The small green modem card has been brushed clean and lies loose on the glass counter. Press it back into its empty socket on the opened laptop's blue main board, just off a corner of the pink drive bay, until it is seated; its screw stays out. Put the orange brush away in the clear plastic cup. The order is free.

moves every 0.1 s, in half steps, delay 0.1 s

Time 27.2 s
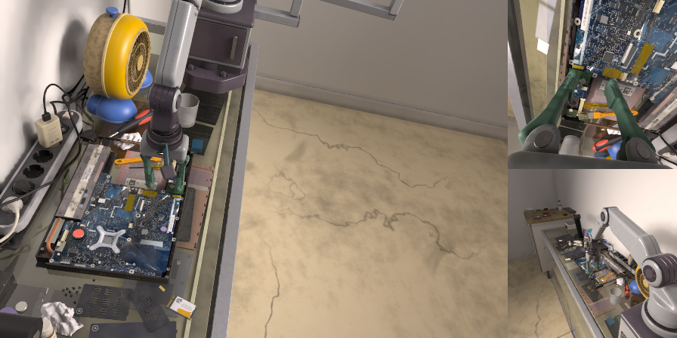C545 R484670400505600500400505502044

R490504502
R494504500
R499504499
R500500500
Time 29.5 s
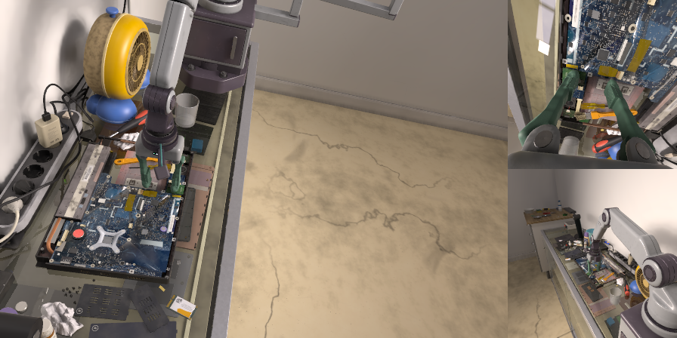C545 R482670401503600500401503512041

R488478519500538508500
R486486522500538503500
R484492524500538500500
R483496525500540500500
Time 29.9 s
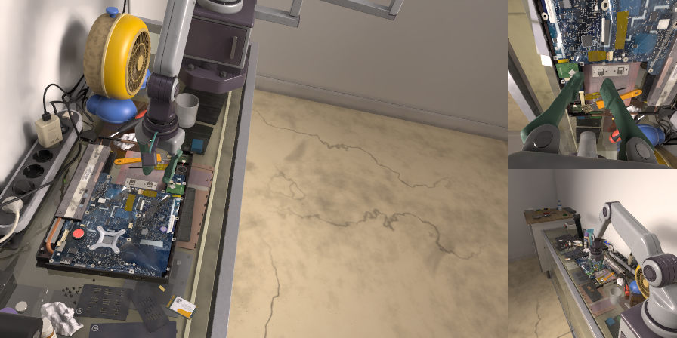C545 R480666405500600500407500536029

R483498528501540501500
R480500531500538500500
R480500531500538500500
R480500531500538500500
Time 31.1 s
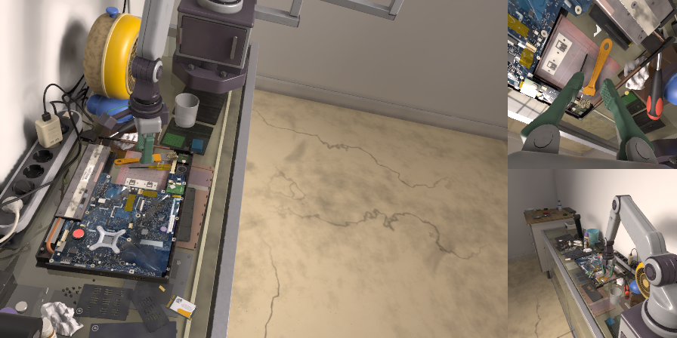C545 R470670421500600500465500594029

hold
R499500499500500500500
hold
R503500500
R517498505500502500500
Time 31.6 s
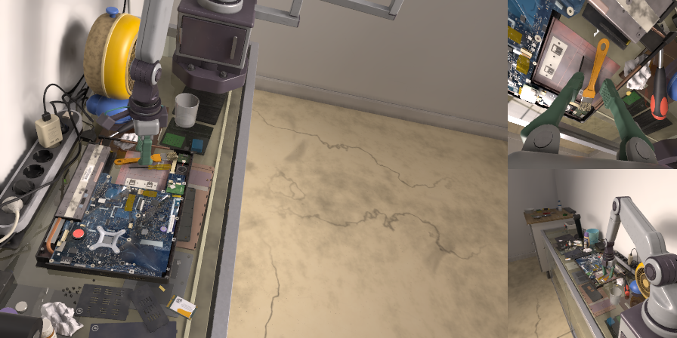C545 R470671421500600500468500595029

R532498507
R533504508
R527508506
R516510503
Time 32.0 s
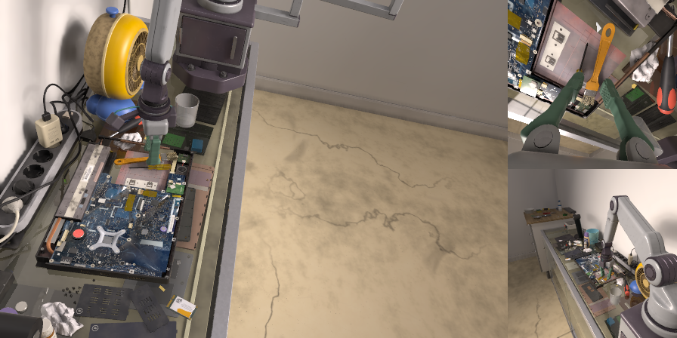C545 R475671422500600500469500595029

R507510501
R503510500
hold
R501508496
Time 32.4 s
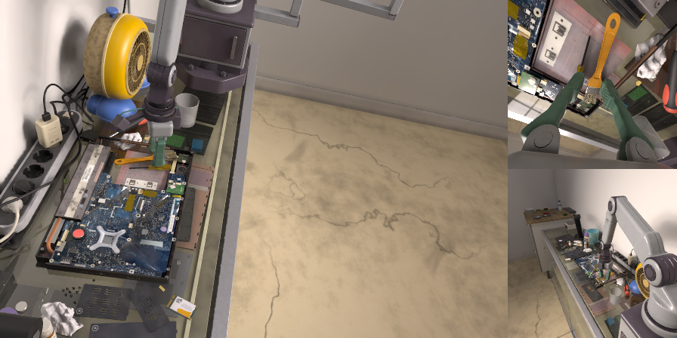C545 R477672422500600499470500595028

R501508490
R499508486
R499510486
R498508485
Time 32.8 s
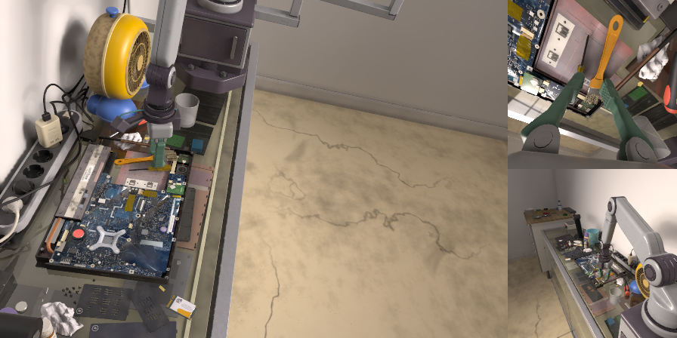C545 R477672420500600500469500595028

R498508487
R498504493
R497498497
R496498504
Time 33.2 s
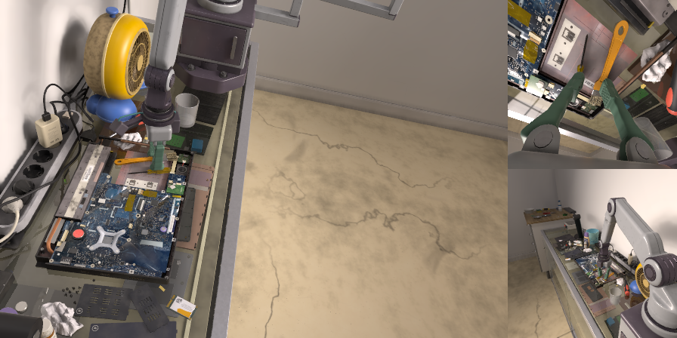C545 R477671419500600500469500595029

R494498513
R491498519
R490500518
hold
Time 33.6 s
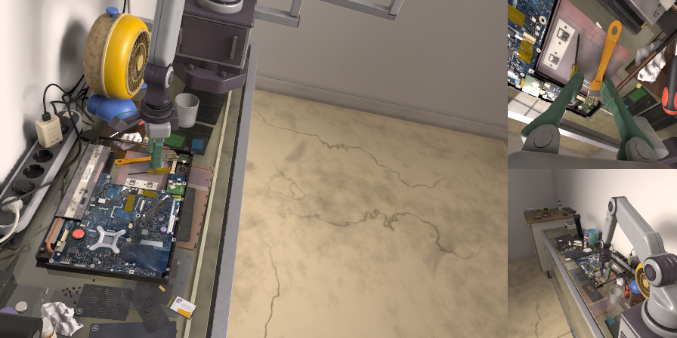C545 R475671422500600500469500595029

R499500504
hold
hold
hold
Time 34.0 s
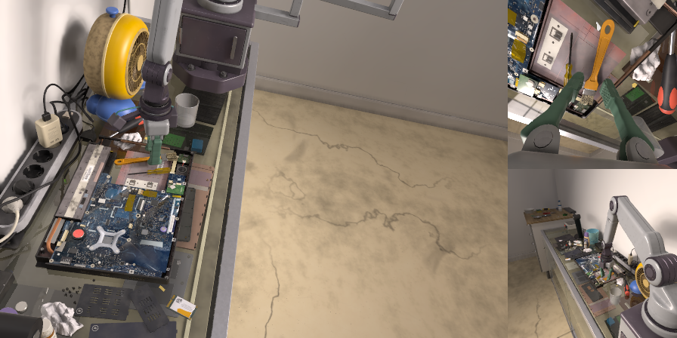C545 R475671422500600500469500595029

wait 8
R500504500
R500508500
R500510500
R500510500
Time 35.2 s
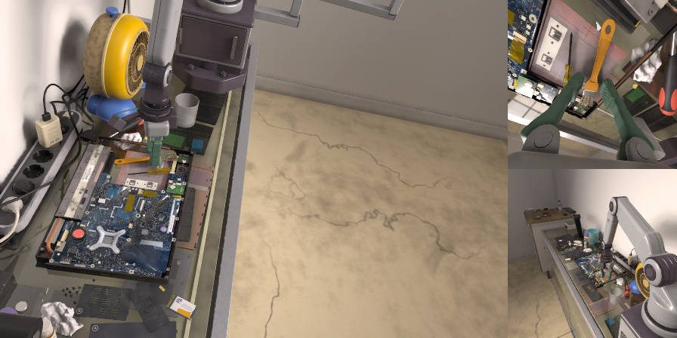C545 R475673423500600500469500595029

R500510500
R500510500
R500510500
R500510500
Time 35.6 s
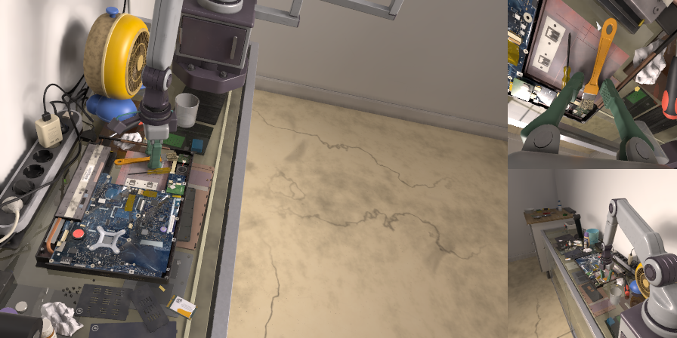C545 R475674422500600500469500595029

R500500500
hold
hold
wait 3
R500500500500500500487
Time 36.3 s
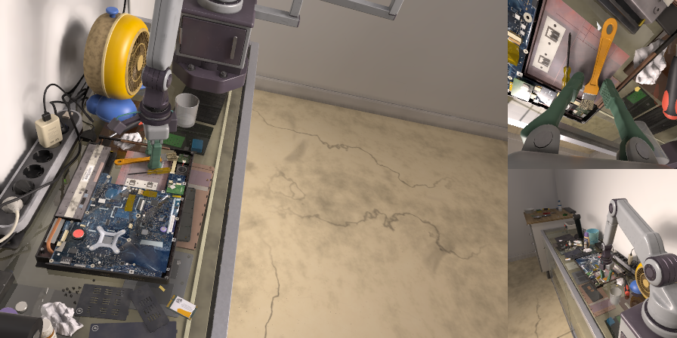C545 R475674422500600500469500595029

hold
R500502500
hold
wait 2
R500502500500500500490
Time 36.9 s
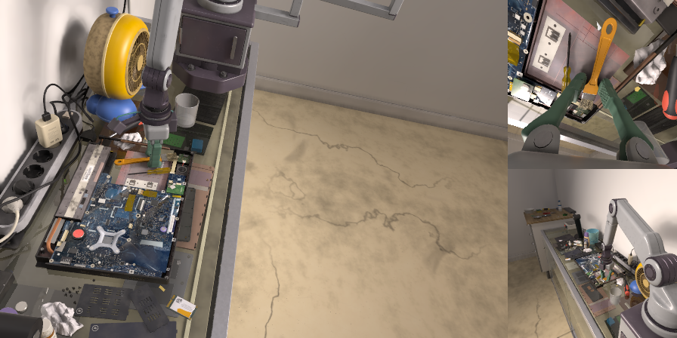C545 R475674422500600500469500595022

hold
hold
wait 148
R499484501
R502462504
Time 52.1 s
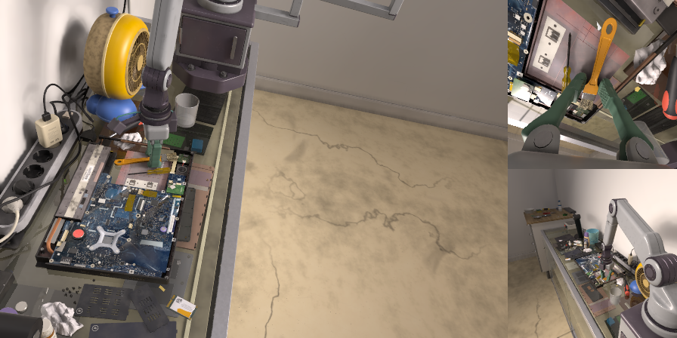C545 R475674423500600500469500595022

R506440514503498497500
R511428526505496491500
R513434530510492482500
R514446532517488475500
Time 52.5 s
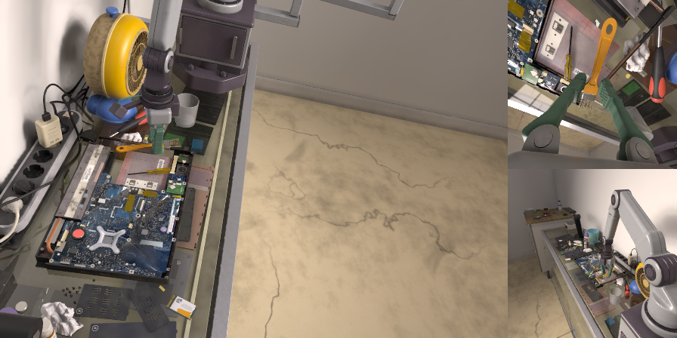C545 R476661426504600502467499594022

R517452534520486469500
R521452540520486469500
R522450544518486471500
R521448546518486471500
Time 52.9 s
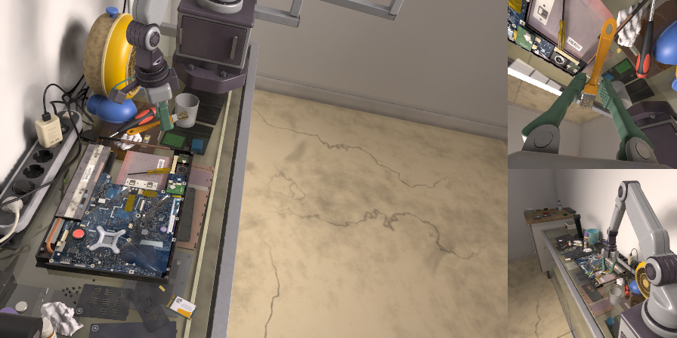C545 R480650434523596517457494590022

R521452548521486471500
R523458550521486471500
R524464551520486469500
R524470554520486469500
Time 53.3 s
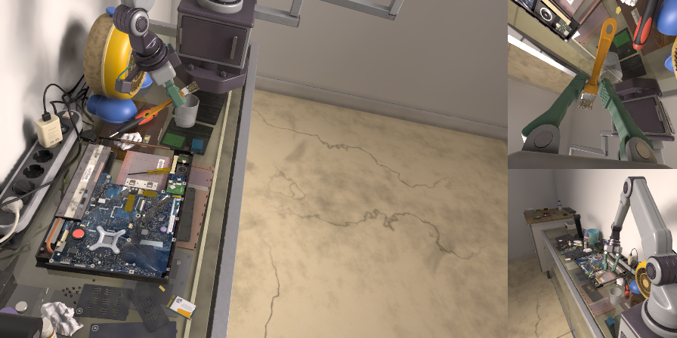C545 R484641443538587531448492585022

R523476553518486471500
R521482551520486472500
R523488550520484472500
R521492551518484471500
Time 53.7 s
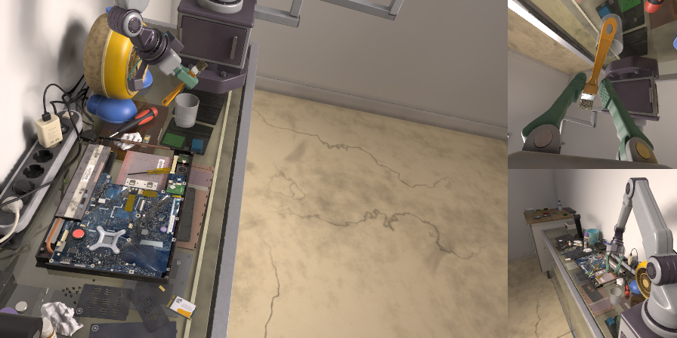C545 R489635456553569549437494577022

R523496553518486471500
R521500551520486472500
R518502543516488476500
R513502530510492482500
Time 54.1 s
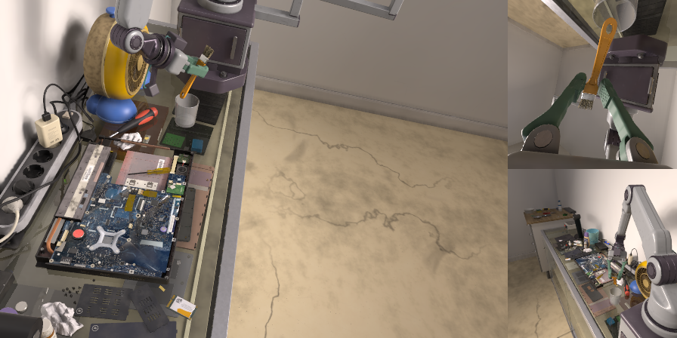C545 R494635467559550563428498569022

R507500517505496491500
hold
hold
hold
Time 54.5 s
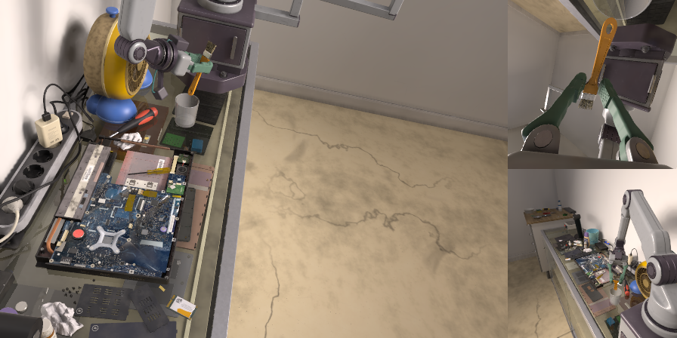C545 R495635470560544567426500567022

R499520499
R497540497
R494554495
R491564492
R491562492
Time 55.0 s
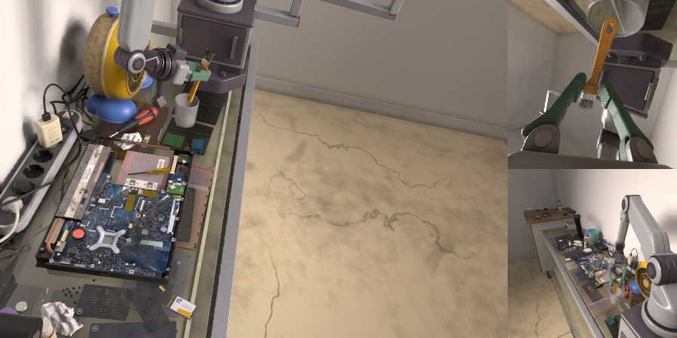C545 R495642469561544567426500567022

R492554490
R495538493
R497524497
R499510499
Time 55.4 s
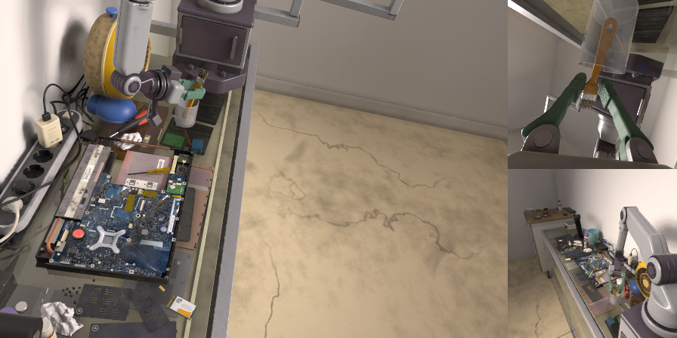C545 R493654468560544567426500567022

hold
hold
R499502499
R500498500499500501528
hold
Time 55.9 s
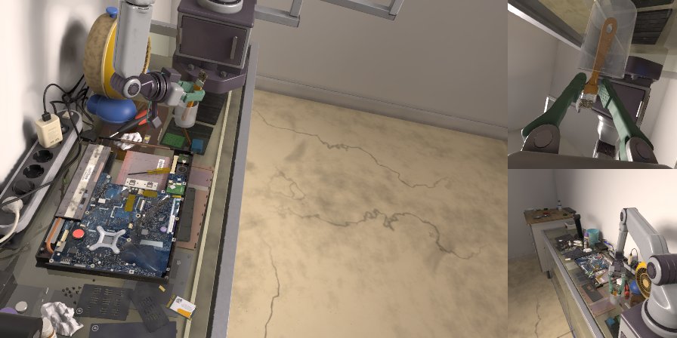C545 R493654468560544566426500567022

hold
hold
R499498499
R490490491
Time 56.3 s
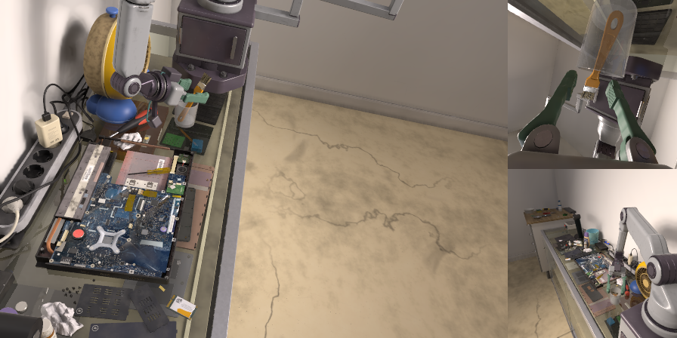C545 R493654468560544566426500567050

R480480480
R470466468
R464450462
R470438468
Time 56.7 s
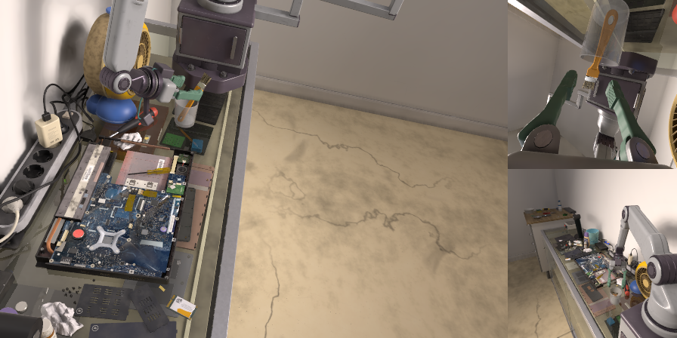C545 R487647461560544566426500567050

R477430474
R480426480
R483430482
R489446488
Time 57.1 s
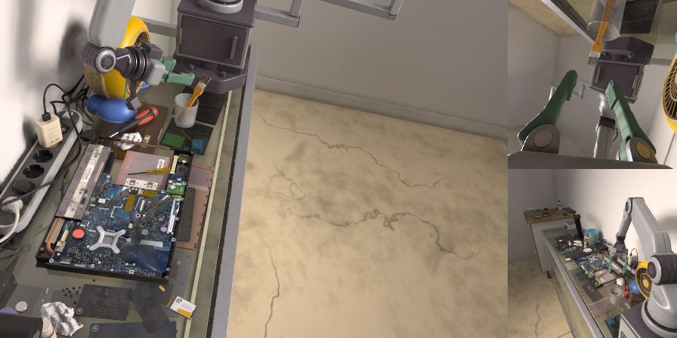C545 R483632456560544566426500567050

R493466493
R497484497
hold
hold
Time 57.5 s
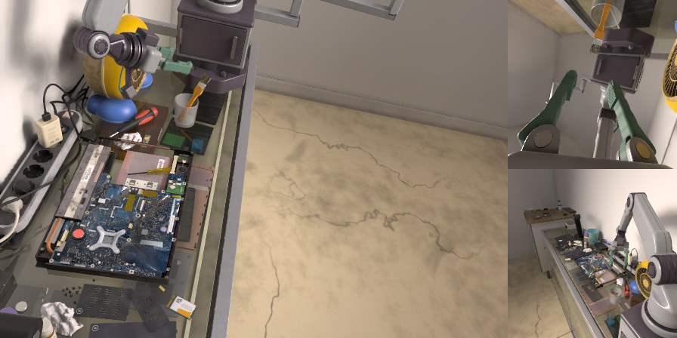C545 R482627455560544566426500567050

hold
hold
hold
hold
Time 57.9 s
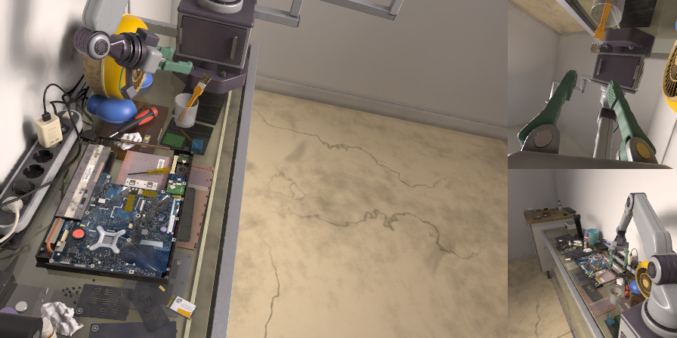C545 R482627455560544566426500567050

hold
hold
hold
hold
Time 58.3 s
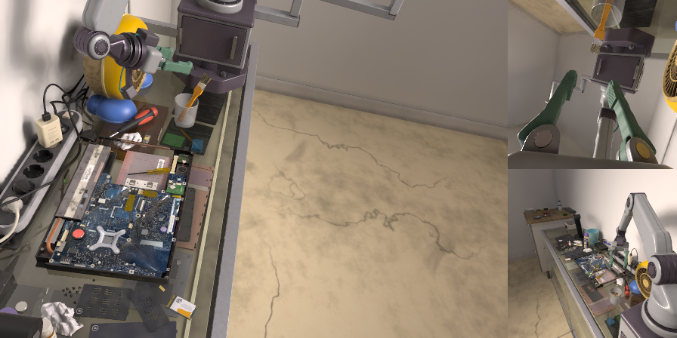C545 R482627455560544566426500567050

done
